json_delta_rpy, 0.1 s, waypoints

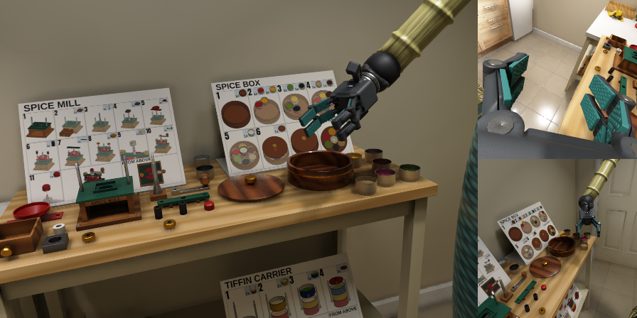R 552 -96 208, 0 91 -42, 100 -4 -9, 84. Camera -13 548 426, 77 -56 -31, -61 -79 -7

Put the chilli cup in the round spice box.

{"arm": {"position": {"x": 11.9, "y": -51.7, "z": -18.2}, "rotation": {"roll": -5.8, "pitch": 0.8, "yaw": -7.6}, "grip": 0.71}}
